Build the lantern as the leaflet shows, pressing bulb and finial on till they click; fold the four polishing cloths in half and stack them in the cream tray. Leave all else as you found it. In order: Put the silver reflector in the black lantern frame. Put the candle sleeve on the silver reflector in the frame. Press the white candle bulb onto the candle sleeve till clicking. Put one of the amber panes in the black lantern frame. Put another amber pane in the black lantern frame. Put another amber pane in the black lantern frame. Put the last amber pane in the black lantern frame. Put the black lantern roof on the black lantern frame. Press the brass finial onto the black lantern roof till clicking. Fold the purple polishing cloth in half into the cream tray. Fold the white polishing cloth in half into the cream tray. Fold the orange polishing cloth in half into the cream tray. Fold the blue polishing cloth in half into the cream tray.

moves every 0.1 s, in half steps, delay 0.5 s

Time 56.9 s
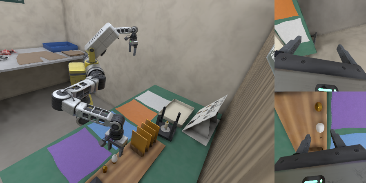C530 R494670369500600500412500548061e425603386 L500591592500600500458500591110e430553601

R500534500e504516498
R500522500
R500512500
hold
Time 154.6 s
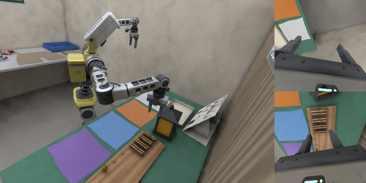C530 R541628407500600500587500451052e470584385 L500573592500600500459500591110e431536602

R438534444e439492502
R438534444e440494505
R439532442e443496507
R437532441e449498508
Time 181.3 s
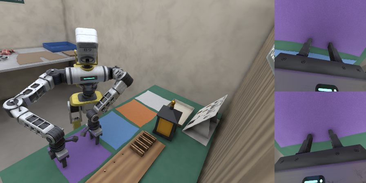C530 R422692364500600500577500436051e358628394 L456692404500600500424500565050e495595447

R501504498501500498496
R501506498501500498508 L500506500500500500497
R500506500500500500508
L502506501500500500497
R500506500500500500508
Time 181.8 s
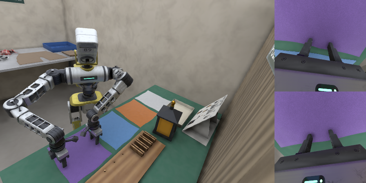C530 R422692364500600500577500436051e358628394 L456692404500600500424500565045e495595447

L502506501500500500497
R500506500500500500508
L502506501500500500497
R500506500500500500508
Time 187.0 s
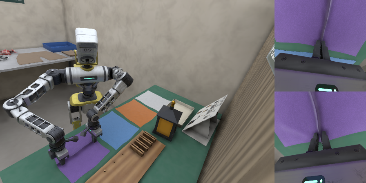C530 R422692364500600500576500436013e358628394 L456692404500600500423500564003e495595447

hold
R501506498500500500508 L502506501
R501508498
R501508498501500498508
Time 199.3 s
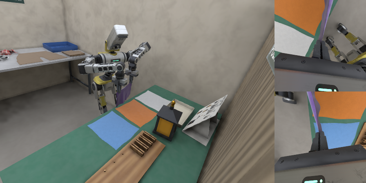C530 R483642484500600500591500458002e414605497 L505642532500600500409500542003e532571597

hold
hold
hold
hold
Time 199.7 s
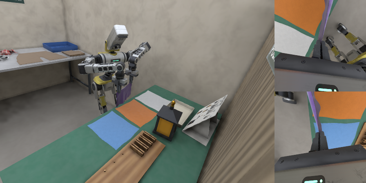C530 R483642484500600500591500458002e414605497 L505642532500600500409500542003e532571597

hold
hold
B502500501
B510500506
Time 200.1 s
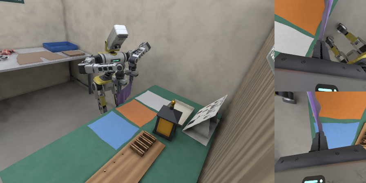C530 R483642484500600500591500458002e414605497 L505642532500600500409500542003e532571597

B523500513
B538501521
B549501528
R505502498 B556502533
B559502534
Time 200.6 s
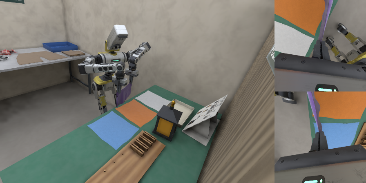C530 R484642484500600500591500458002e416605495 L506642531500600500409500542003e533571596

L502500501 B558502533
B553501530
B544501526
B532501519
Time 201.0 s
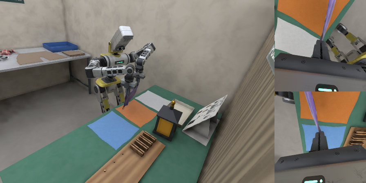C530 R509642473500600500594500466002e439605479 L527642522500600500406500534003e548571589

R495498502 B517500511
hold
hold
L497498501
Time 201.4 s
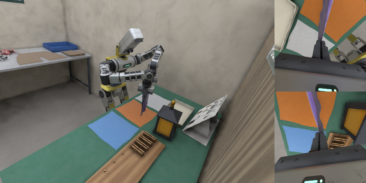C530 R539642462500600500597500475002e468605463 L552642513500600500403500525003e566571582

hold
hold
hold
hold
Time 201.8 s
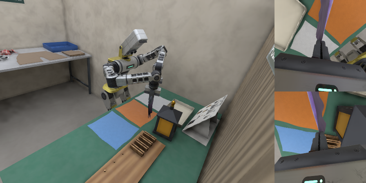C530 R543642461500600500597500476002e474605460 L556642512500600500403500524003e569571581

hold
hold
R505500507499502497500 L509500508499502497500
R512500519498506495500 L522500517498506495500
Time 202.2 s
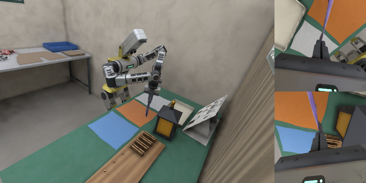C530 R543642461500600500597500476002e474605460 L556642512500600500403500524003e569571581

R519500531498510492500 L535500527498510495500
R526500540498512492500 L547500534498512492500
R532500548497514489500 L557500542497514489500
R536500555496516486500 L566500546496516486500
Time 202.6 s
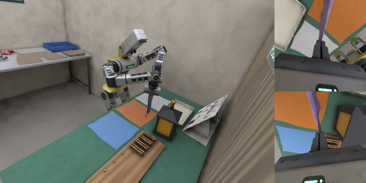C530 R544642462501600500597499476002e474605460 L557642512501600500403501524003e570571582

R537500560494518485500 L567500547494518485500
R537500560494518487500 L567500547494518485500e517492563
R537500560494516487500 L566500546494518485500
R537500560494518487500 L566500546494516487500
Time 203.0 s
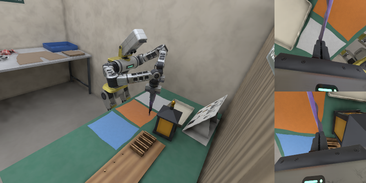C530 R549642470507600498594492467002e476605461 L566642519507600498406508533003e574570590

R538500558494518487500 L567500545494516487500
R539500557494516487500 L566500542494516487500
R542500547492514486500 L565500532492516486500
R546500536490514485500 L565502523490514485500e520530550
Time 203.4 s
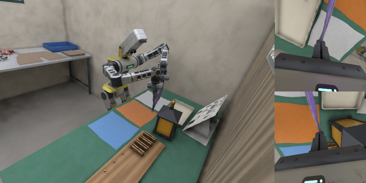C530 R558642483517598491588481456002e483604463 L581642530517598491413519545003e579569604

R550502521489512482500 L565502511491510483500e519532539
R553504507488508481500 L565504498489506482500e513524526
R556504490486504480500 L566504485486504480500e511522513
R561504477486502480500 L565504475484504479500e516530504
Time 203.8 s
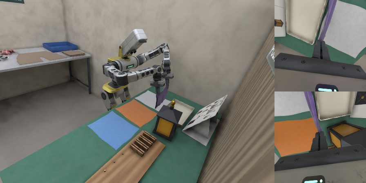C530 R567642495525595483579470447002e492603468 L596642538525595483421530553003e583572618

R563506469484500479500 L565504470484502479500e516530495
R564506465484500479500 L565504466484500479500e511522488
R565506463484500479500 L565506463484500479500e508516482
R566506461484500479500 L564506460484500479500
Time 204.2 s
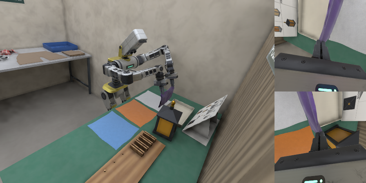C530 R578643497536589473571455446002e499602473 L610643539536589473429545554003e586578624

R565506459484500479500 L565506459484500479500
R564506456486500480500 L566506457486500480500
R565506454486500480500 L565506454487500483500
R563508453487500483500 L563506453488500484500
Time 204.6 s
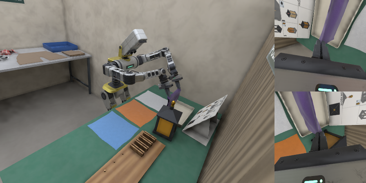C530 R592644490548579463563439451002e503604476 L624644531548579462438561549003e589584621

R557508456489500487500 L556506458489500487500
R549506461491500488500 L547506462491500488500e501518462
R538504469494500490500 L537504471492498491500
R527504476495498493500 L529502477495500493500
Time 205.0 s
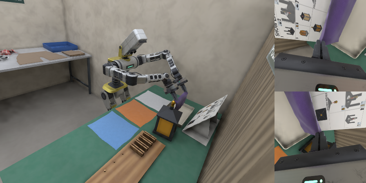C530 R607645480558567455553426459002e507608480 L639645522559567455447574542003e591589614

R518502485496498495500 L521500484496500495500
R512502491498500496500 L512500491
L505500496
R501500498 L501500498498500499500
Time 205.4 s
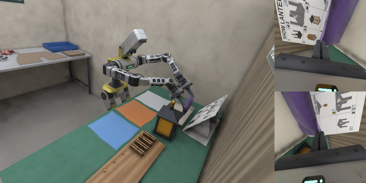C530 R618647472564559450546419463002e512611485 L650647514564559451454581536003e592594606

L500500500
hold
hold
hold
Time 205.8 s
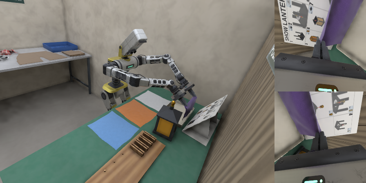C530 R621647470566556450544417465002e513613487 L653647511565556450456583535003e592595603

hold
hold
hold
R499506502 L499506502
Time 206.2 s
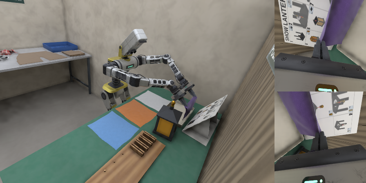C530 R621647470566556450544417465002e513613487 L653647511566556449456583534003e592596604

R496512502 L496512502502500501500
R494518503501500503500 L495520504
R494524503 L493524505502500501500
R495532504502500504500 L494530506501500503500
R495536504 L495534504502500504500
R492536507503500502500 L493536505502500504500
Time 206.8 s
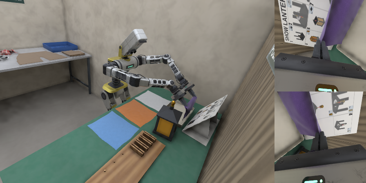C530 R620648470566556450544417465002e513613486 L652648511565556449456583534003e592596604

R489534507 L490534506e507526508
R485530510502500504500 L487530511502500504500e506522513
R483530513503500506500 L484530516504500505500e505514512
R479528516503500506500 L479526516504500505500
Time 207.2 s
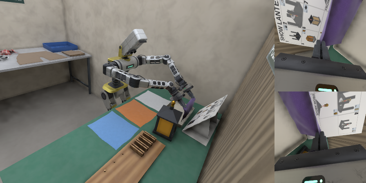C530 R619654471564558450546419464002e513616486 L651654512564558450454582536003e593599604

R479526516503500506500 L478526515506500506500
R479524516505502507500 L479526516505500507500
R478526518507500508500 L478526518505500507500
R478526518507500508500 L478526518507500508500
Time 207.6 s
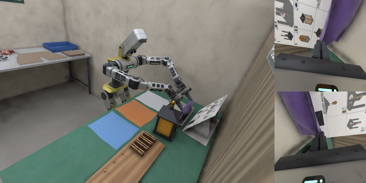C530 R617661473563561452548421463002e512618485 L649661514563561451452580537003e594603606

R478524515507500508500 L479524516508500509500
R478524515507500508500 L478526518508500509500
R478526518507500508500 L478526518507500508500
R478526518508500509500 L478526518507500508500
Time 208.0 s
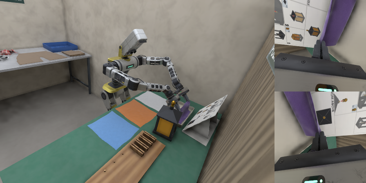C530 R612667477559566454552425460002e510620483 L644667518560565453449576540003e594604608

R477526517508500509500 L478524518506500510500
R477524517507500511500 L477524517507500511500
R478524518506500510500 L477526517508500509500
R479526516507500508500 L479526516508500509500
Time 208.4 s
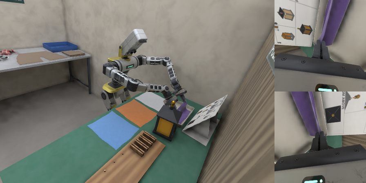C530 R607672480555571457556430456002e509621482 L639672522555572457444570544003e595604610

R479528516508500509500 L479528516508498509500e499498497
R479526516509500512500 L479528516507500511500
R479526516507500511500 L479526516507500511500
R482522515507500508500 L482522515507500508500
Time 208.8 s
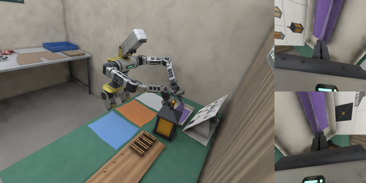C530 R602678484550578462561437452002e508623481 L634678525550578461439563548003e595605611

R483518513505500507500 L484518512506500506500e502512505
R485514510504500505500 L487514511504500505500e502514508
R489510507502500504500 L491510508502500504500e502514513
R493506505 L493506505
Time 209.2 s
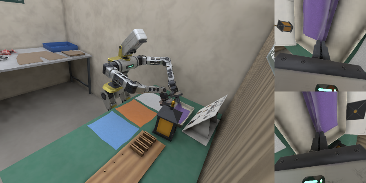C530 R598684488544583466566445449002e507625481 L630684529544583466434556551003e595605611

R495504504 L495504504
hold
hold
hold
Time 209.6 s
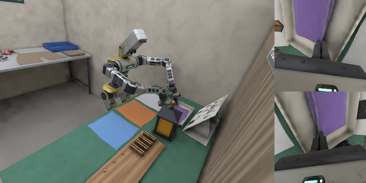C530 R594687490540586469568449447002e507626480 L627687532540586469432551553003e595608613

R500500500500500500514 L500500500500500500513
hold
hold
hold
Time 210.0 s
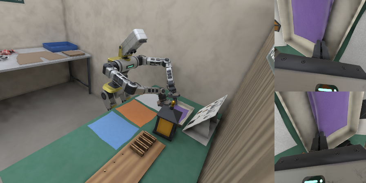C530 R593688491540587469569450447002e506626480 L626688532540586469432550553003e595608613

hold
hold
R495490504 L495490504
R489478507 L489478507
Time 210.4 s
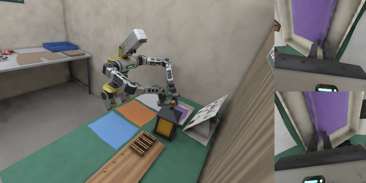C530 R593688491540587469569450447016e506627480 L626688532540586469432550553016e595608613

R481464512 L481464512
R479456516 L478456515
R482460515 L480460514
R484470512 L484470512
R489480507 L491480508
R494488506 L494488506
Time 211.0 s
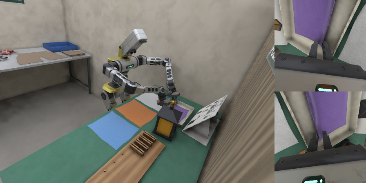C530 R591684493540587469569450447016e505624478 L623684534540586469432550553016e595606616

L496494502
R500498500
hold
hold
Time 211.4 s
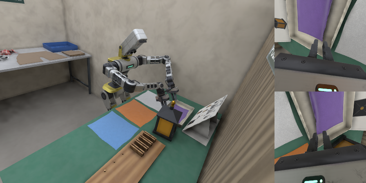C530 R588677495540587469568450447016e504621476 L620676537540586469432550553016e595602620

Le498492495
Le495476488
Le492462482
Le489454475
Le486452472
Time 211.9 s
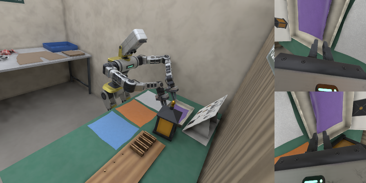C530 R587676496540587469568450447016e504620476 L619676537540586469432550553016e595602621

Le485454471
L500500500e483456470
Le484464472
hold
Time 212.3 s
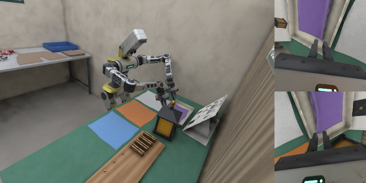C530 R587676496540587469569450447016e504620476 L619676537540586469432550553016e593594617

hold
hold
B496500500
B485500500
